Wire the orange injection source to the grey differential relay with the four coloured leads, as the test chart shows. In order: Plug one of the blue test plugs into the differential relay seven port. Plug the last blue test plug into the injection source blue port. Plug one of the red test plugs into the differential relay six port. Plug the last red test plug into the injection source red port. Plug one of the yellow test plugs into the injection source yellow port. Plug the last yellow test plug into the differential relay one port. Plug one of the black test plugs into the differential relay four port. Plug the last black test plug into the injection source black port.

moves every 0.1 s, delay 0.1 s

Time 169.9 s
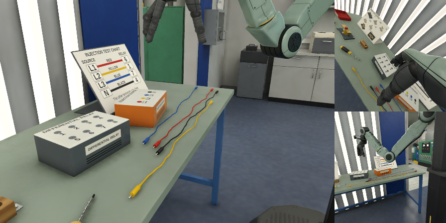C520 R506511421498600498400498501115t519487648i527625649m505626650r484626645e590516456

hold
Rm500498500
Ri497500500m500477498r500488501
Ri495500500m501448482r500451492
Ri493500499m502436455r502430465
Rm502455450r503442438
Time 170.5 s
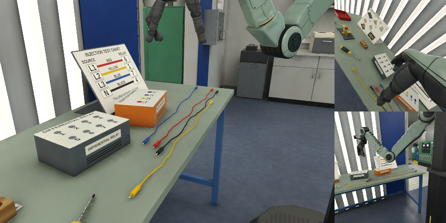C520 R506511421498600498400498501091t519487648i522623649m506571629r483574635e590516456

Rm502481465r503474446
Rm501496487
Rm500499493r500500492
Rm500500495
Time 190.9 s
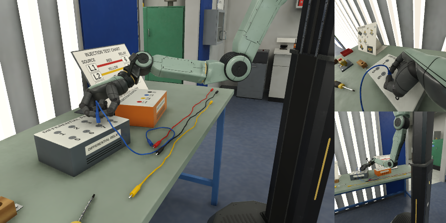C520 R447572431499567426400503503000t525542630i525567630m508554576r486552568e563542485

hold
R502503499t501521488
hold
hold
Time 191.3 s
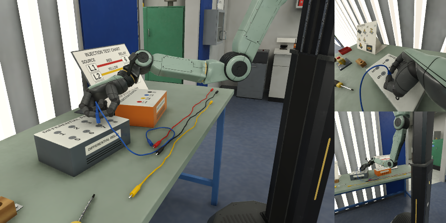C520 R447572430499568427400503503000t525542630i525567630m508554576r486552568e563541485

hold
R503505500
R503507500
R503509500
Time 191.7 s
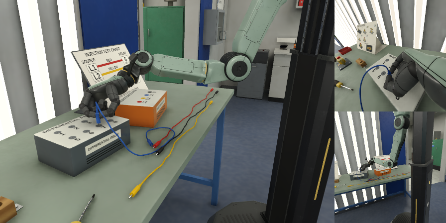C520 R447573430499568427400502503000t525542630i525567630m508554576r486552568e563542485

R503508500
R503510500
R503512499t500521488
R504512499
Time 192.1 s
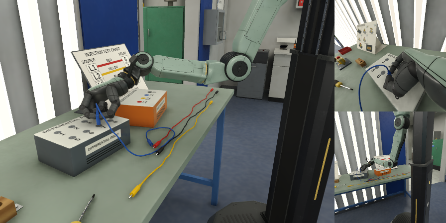C520 R447574430499568426400502503000t526542630i525567629m508554576r486552568e563541485

R504513499
R503511499
hold
R503510500
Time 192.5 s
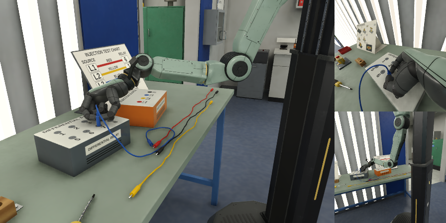C520 R447575430499568426400502503000t526542630i525567629m508554576r486552568e563542485

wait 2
R503507500
R504503500
R503500500t498521488
R503497500
R503496500
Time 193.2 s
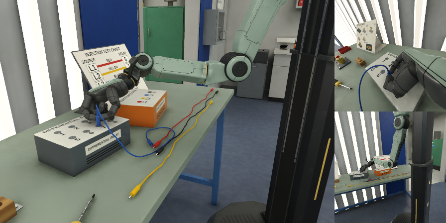C520 R447575430499568427400503503000t525542630i525568629m508554576r486552568e564542485

R502496500t500516491i504483489
Rt501505497i501494496
R501498500t503499500i500500499
R502499500
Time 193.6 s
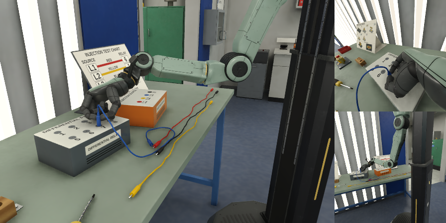C520 R448574430500568427400503503000t523542630i524568630m508554576r486552568e564542485

Rt502499500i500501499
Rt501498500
Rt500496500i500502500
Rt499494500i499507500m500499504r500498503
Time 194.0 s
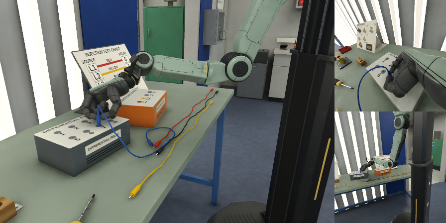C520 R448574430500568427400503503003t525540630i524570630m508554576r486552568e564542485

Rt498496499i499508500m500499507r500497507
R500500500i499505500m500500507r500497508
Ri500501501m500500507r500499507
R500499501t499500500m500500506r500500505
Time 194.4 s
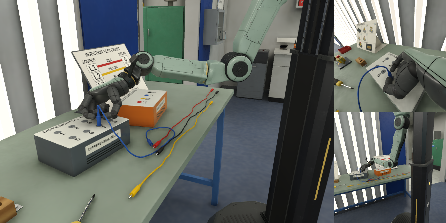C520 R448574430500568427400503503011t523535629i523577630m508553583r487549575e564542485

R500493508m500499505r500500503
R501486517
R505480525503498501500r500500501
R511479528507496502500m500500501
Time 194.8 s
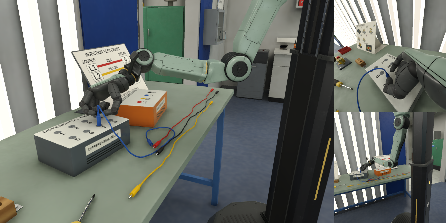C520 R449570435500569427400503503010t522535629i524577631m508552589r487549579e565542487

R524486524515492504500
R536495517523488505500
R542503511526486505500
R544508507527485505500
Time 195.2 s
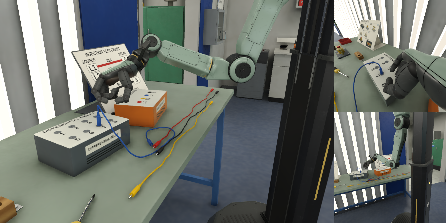C520 R461566446502585448401496490010t522535629i524577631m508552589r487549579e573545488

R544514505527485504500
R541518505525485503500
R531525504519488502500
R521529503512492501500
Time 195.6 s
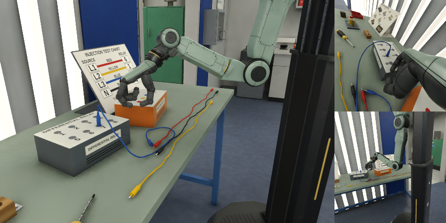C520 R479573451503599484405497468010t522535629i524577631m508552590r487549580e585547487

R510527501506496500500
R502521500
R500512500
hold
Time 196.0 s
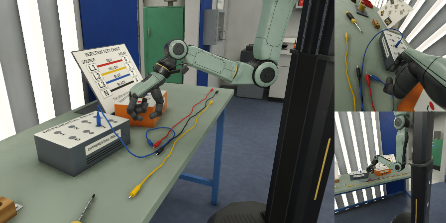C520 R483583451503600492407500463010t522535629i524577631m508552590r487549580e589548487

hold
hold
hold
hold
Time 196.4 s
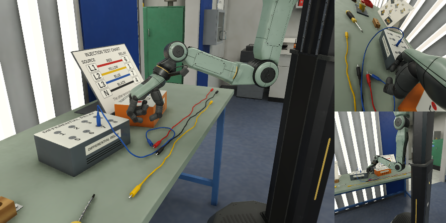C520 R483584452503600492407500463010t522535629i524577631m508552590r487549580e589548487

R500491500
R500481500
R501476499
R501479499
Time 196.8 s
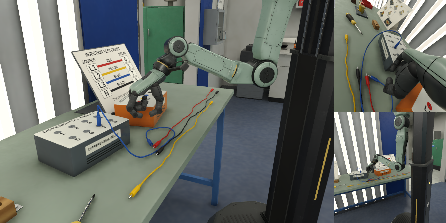C520 R483577451503600492407499463010t522535629i524577631m508552590r487549580e588547487

R500499499
R500519499
R500524500
R500518500
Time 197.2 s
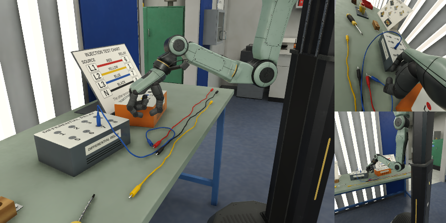C520 R483581451503600492407500463010t522535629i524577631m508552590r487549580e589548487

R501510500
hold
R500500500
hold
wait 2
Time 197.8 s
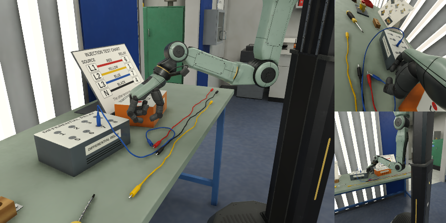C520 R483584451503600492407500463010t522535629i524577631m508552590r487549580e590548487

R501504496
R503509492
R504514490
R504519490
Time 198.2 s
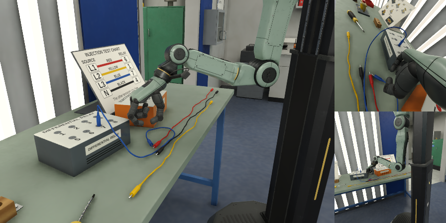C520 R484587448503600492407500463010t522535629i524577631m508552590r487549580e591548487

R502522493
R501523496
R501522498
R501520500
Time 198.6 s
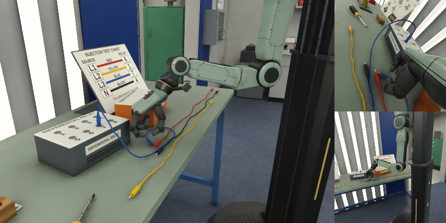C520 R485597446503600492407500463010t522535629i524577631m508552590r487549580e592548487

R500515500
R500511500
hold
R501503501
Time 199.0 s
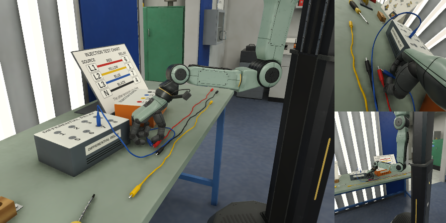C520 R485602446503600492407499463010t522536628i524577630m508552590r487549580e593548488

Rt500501500i500499500
Rt500504500i500496500
hold
R501503500i500496501
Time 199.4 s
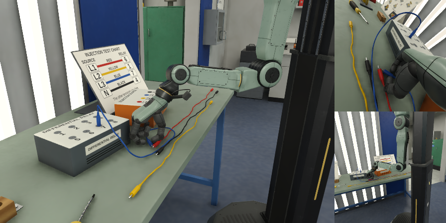C520 R485602446503600492407499463005t522539628i524574630m508552590r487549580e593548488

R501503500t500502501i501496501
Ri501496501
Rt500502501i500496501
Rt500503500i500495500
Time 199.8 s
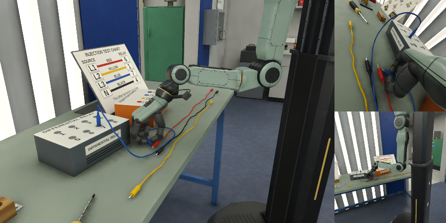C520 R485602446502600492407499463001t522540629i525569631m508552590r487549580e593548488

Rt500502499i500497499
Rt501512495i502489494m500500497r500500497
Rt503520489i504482488m500499496
Rt503522488i504480487m500500496r500500496
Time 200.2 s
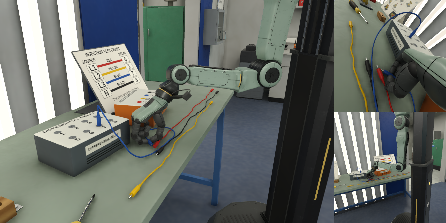C520 R485602446503600492407499463000t522543627i525567629m508552587r487549577e593548488

Rm500500496r500500497
Rm500500496r500500497
Rm500500496r500500497
Rm500500496r500501497
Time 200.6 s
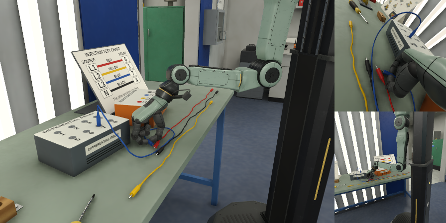C520 R485602446503600492407499463000t522544627i526567629m508552582r487549573e593548488

hold
R501503500m500500496r500501497
hold
Rm500501498r500501497
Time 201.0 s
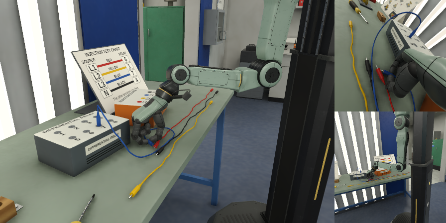C520 R485602446503600492407499463000t521544627i526567629m508552577r486550570e593548488

hold
Rm500502499r500501498
hold
R501501500
R500491500
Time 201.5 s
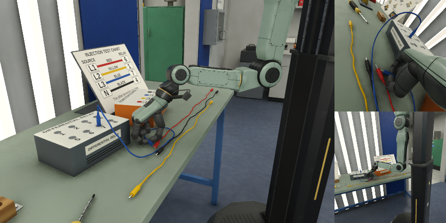C520 R485602446503600492407499463000t521544627i526567629m508554576r486551567e593548488

R500478500500500501500
R504468504502499502500
R509466511505497504500
R509465525510497508500
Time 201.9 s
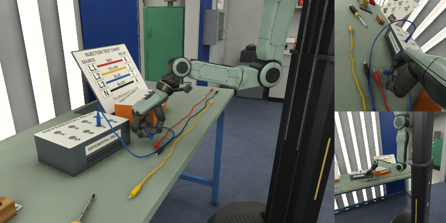C520 R486592447500600494408498462000t521544627i526567630m508554576r486551567e595548488

R507465538516497511500
R501468546519498513500
R495471549520499513500
R492473550521500513500
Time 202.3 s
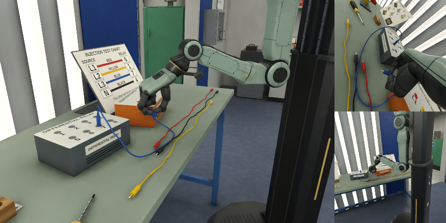C520 R487577466482597517410490457000t521544627i526567630m508554576r486551567e603548490

R490474550522501512500
R489474551523502512500
R490474551524502512500
R490475551524502511500
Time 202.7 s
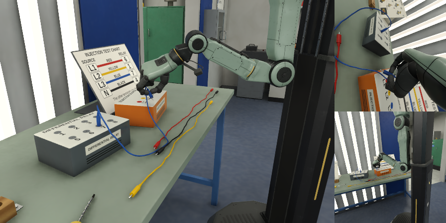C520 R481564489465582546412488455000t521544627i526567630m508554576r486551567e607548490

R489477552525503510500
R490483552526504509500
R491490548525504509500
R493506536519503507500
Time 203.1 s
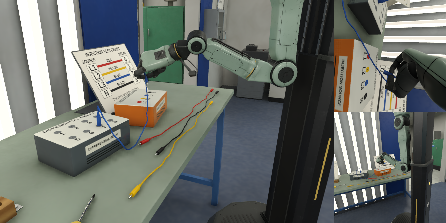C520 R476555513458554573411491455000t521544627i526567630m508554576r486551567e609548489

R496522522512501504500
R499525509
R500520502
R500511500
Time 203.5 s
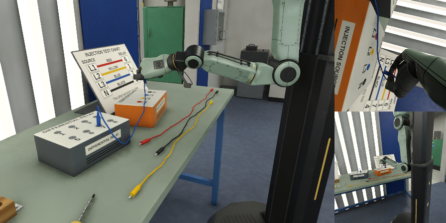C520 R475562521456541580411493455000t521544627i526567630m508554576r486551567e611547489

R500504500
hold
hold
hold
R501505501500501501500
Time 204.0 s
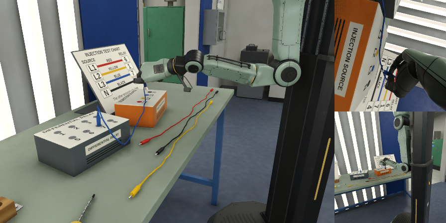C520 R475564521456541580411493455000t521544627i526567630m508554576r486551567e611547489

R502510502499502502500
R502512502499502502500
R501511501
R501509499
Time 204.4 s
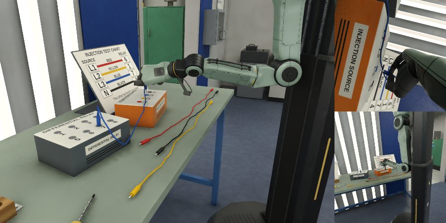C520 R475568522457540581410491457000t521544627i526567630m508554576r486551567e612547489

R501505499
R501504499
R501504498
R502503496
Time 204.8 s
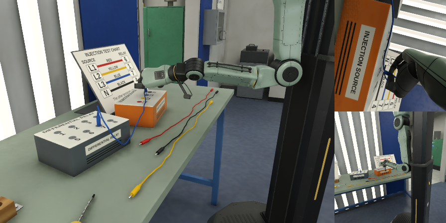C520 R475570521457540581410490457000t521544627i525567630m508554576r486551567e613547489

R503503495
R503503495498500499500
R504503495495500498500
R504504494494500496500
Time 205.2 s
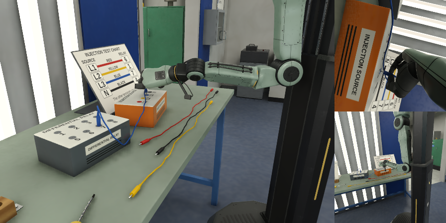C520 R476570520457542580410490457000t520544628i525567630m508554576r486551567e613547489

R504504494494500496500
R503504496495500497500
R501503498496500498500t505521488i504479486
R501503500
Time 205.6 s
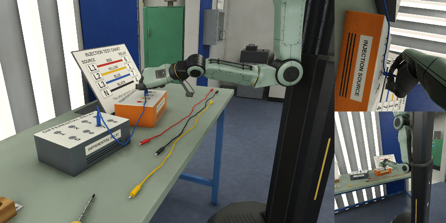C520 R477571518459549577410491458000t520544628i525567631m508554576r486551567e613547489

hold
R500502500499500499500
hold
hold
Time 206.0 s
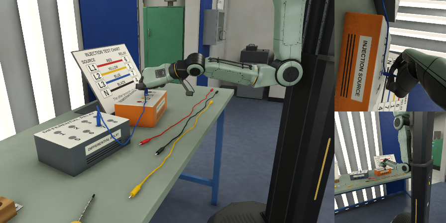C520 R477571519460551576410491458000t520544628i525567631m508554576r486551567e613547489

hold
R501504499
R501506499
R501509499
R502510500
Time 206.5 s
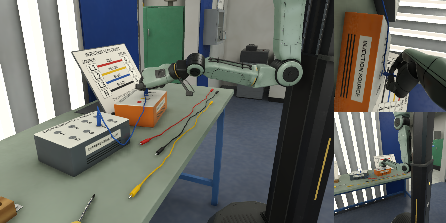C520 R477572518459551576410490458000t519544628i524567631m508554576r486551567e613547489

R502511500
R502513500
R501512500
R501512501
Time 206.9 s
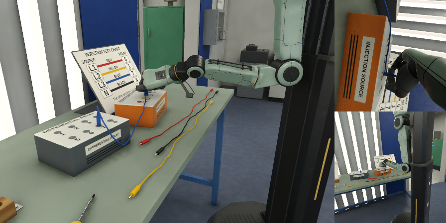C520 R477573518459551576410490458000t519544627i524568631m508554576r486551567e613547489

R501512501
R501512501
hold
R501512501
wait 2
R501508501
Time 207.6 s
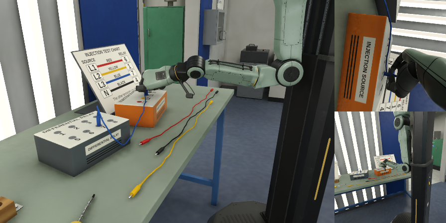C520 R477573518459551576410490458000t518544627i524568631m508554576r486551567e613547489

R501504501
R501500501
R501497501
R501496501
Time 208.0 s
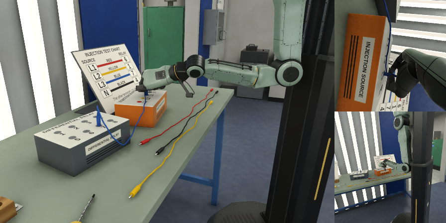C520 R477573518460551576410491458000t519544628i525567631m508554576r486551567e613547489

Rt504516492i503483490
Rt501506497i501494497
Rt499500500i499500500
R501499500t499499500i499500500
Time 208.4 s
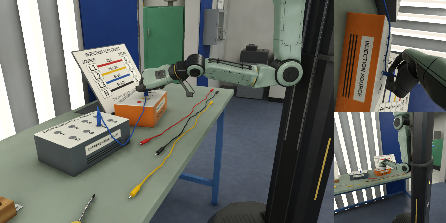C520 R477572518460551576410491458000t520544628i525568632m508554576r486551567e613547489

Rt499499499i500501499
Rt499499499
Rt500497499i500502499
Rt501493500i499507499m500499504r500499504
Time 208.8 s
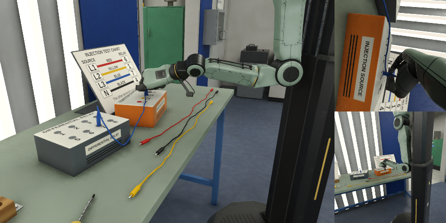C520 R478572518460551576410491458001t519542628i524570631m508554576r486551567e613547489

Rt502493501i499509499m500498508r500499506
Rt502496501m500498509r500499507
R500499499i500502500m500499508r500499507
R504493493i500499500m500500505r500499506
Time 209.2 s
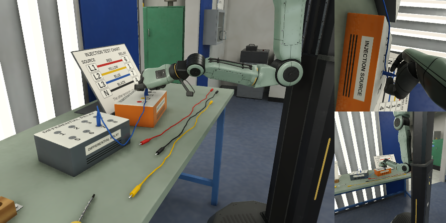C520 R478572519460551576410491458011t521535628i524579630m508552585r487550574e613547489

R507487485m500501504r500499504
R509482477498502500500r500499502
R508480471494504499500t501500500
R505487465486509499500
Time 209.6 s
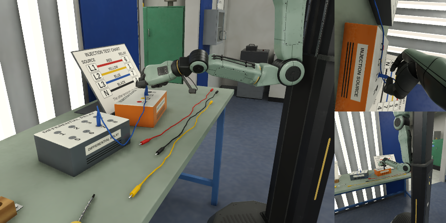C520 R481566511461553575409490460011t522535628i524578630m508553589r487548579e614547491

R501495461478514500500
R500502460475516500500
R500507462475517500500
R501509463475518501500
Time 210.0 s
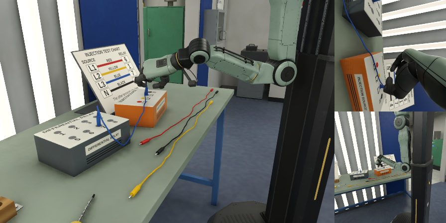C520 R483565493475575561403481484011t522535628i524578630m508553590r487548579e604548491

R501510464475518501500
R502511464475519501500
R502512463476520501500
R502513463477520500500
